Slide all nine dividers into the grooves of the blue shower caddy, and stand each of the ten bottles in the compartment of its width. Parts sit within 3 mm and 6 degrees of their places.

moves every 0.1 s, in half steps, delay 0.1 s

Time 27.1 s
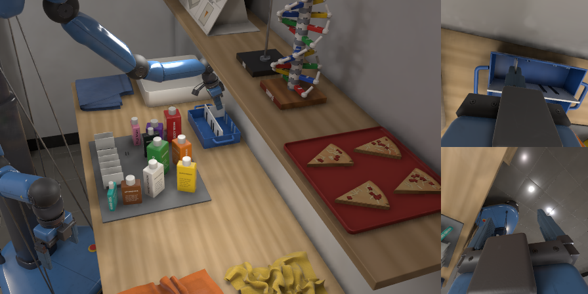C537 R395751460500600500455500411094e337716509 L510767689528596510533500406002e426695645

L500520500500500500512
L500508500
hold
hold
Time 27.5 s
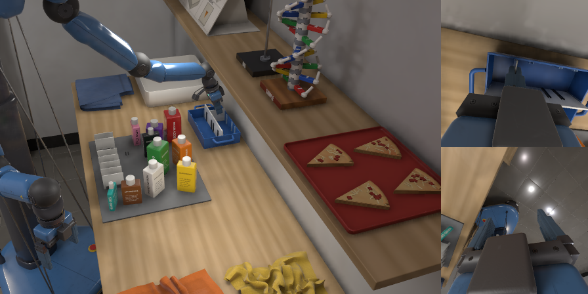C537 R395750460500600500455500411094e337716509 L511772689528596510533500406002e428693646

hold
hold
hold
hold
L500482500
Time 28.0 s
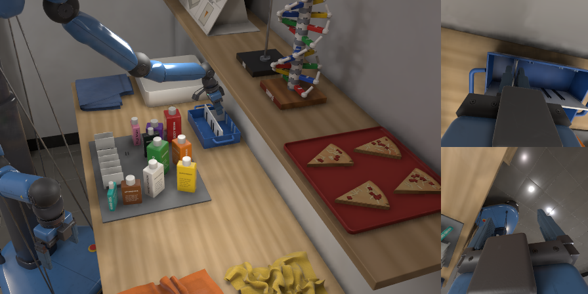C537 R395751460500600500455500411094e337716509 L511772689528596510533500406014e428693646

L500468500
L497464496
L492468489
L479468469
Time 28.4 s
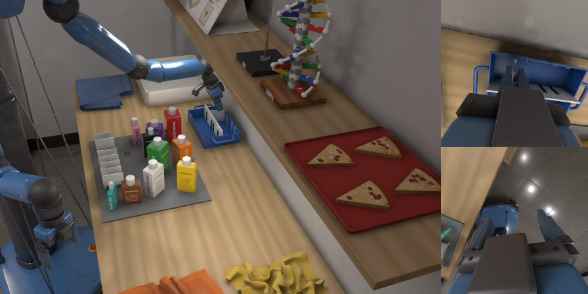C537 R395751460500600500455500411094e337716509 L510766688528596510533500406014e426695644

L463466447
L450464429500502500500
L442464419
L439466413
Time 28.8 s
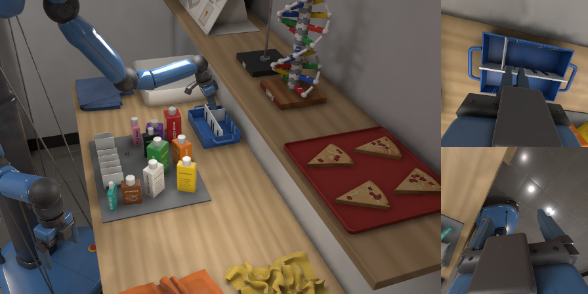C537 R395751460500600500455500411094e337716509 L502758676528595510532500405014e415705636

L439468413
L441472415
L439474415
L437478413
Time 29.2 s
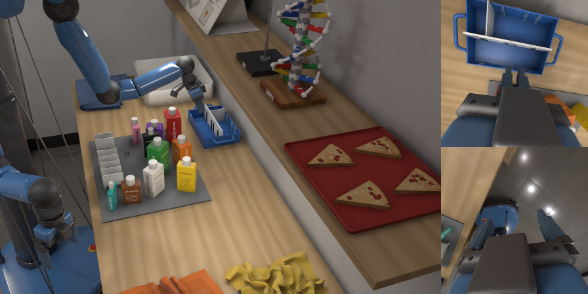C537 R395751460500600500455500411094e337716509 L488751657528595510532500405014e400713625

L436480411
L435482414
L433486416
L431490416
